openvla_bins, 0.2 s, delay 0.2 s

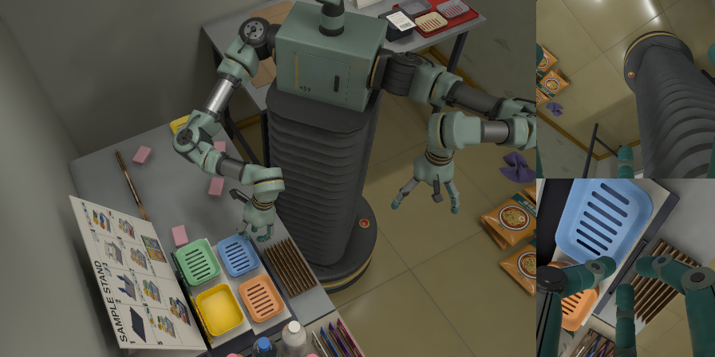R -40 162 1433, -17 65 74, 88 -25 41, 21, tips 0 -19 147, 16 10 146, -16 9 147. L 389 36 1232, 5 57 82, -92 35 -19, 142, tips 0 82 147, 71 -41 147, -71 -41 147. Base. Camera 1419, -4 -58 -82

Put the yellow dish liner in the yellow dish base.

126 126 129 127 128 128 39 128 128 128 128 128 128 128 128 128 126 125 128 128 128 128 255 128 128 128 128 128 128 128 128 128 136 141 123
